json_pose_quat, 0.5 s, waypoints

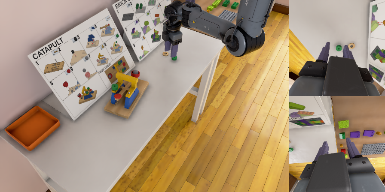R 380 -282 138, 0 0 -100, 0 -100 0, 60. L 321 86 76, -1 0 -100, 83 -56 0, 45. Base. Camera -33 975 782, 33 -59 -73, -87 -49 1
{"right": {"position": [0.380, -0.282, 0.138], "rotation": [0.001, 1.000, 0.000, 0.000], "gripper": 0.060}, "left": {"position": [0.321, 0.086, 0.076], "rotation": [0.001, -0.883, -0.470, 0.002], "gripper": 0.045}, "base": [0.000, 0.000, 0.000]}

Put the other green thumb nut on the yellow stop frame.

{"left": {"position": [0.311, 0.044, 0.060], "rotation": [0.000, -0.766, -0.642, 0.002], "gripper": 0.046}}
